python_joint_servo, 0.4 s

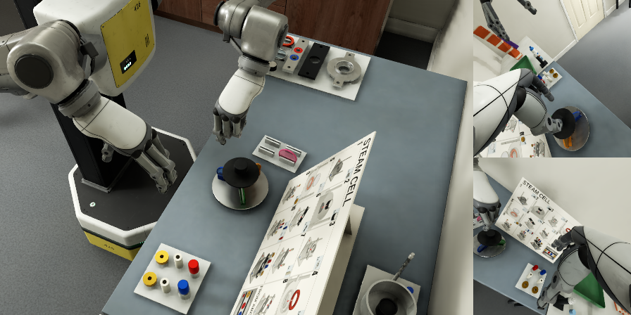R joints 44 125 -15 117 115 -70 29, 462 -475 307, 0 0 -100, 100 0 0, 104, tips 9 -10 133, 25 112 135, 7 113 135, -11 113 131. L joints 104 20 -62 85 109 -65 -9, 531 -240 182, 0 1 -100, 14 99 1, 26, tips 14 -21 134, 17 -81 136, 7 -47 80, -11 -43 71. Torso joints 555. Camera 795 -841 933, -23 57 -79, 92 40 1
right.servo_j([0.766, 2.178, -0.256, 2.050, 2.014, -1.214, 0.508])
right.gripper.move(0.104)
right.move_thumb(0.009, -0.010, 0.133)
right.move_index(0.025, 0.112, 0.135)
right.move_middle(0.007, 0.113, 0.135)
right.move_ring(-0.011, 0.113, 0.131)
left.servo_j([1.822, 0.347, -1.088, 1.484, 1.907, -1.136, -0.159])
left.gripper.move(0.026)
left.move_thumb(0.014, -0.021, 0.134)
left.move_index(0.017, -0.081, 0.136)
left.move_middle(0.007, -0.047, 0.080)
left.move_ring(-0.011, -0.043, 0.071)
torso.move(0.555)

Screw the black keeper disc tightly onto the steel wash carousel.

finish()
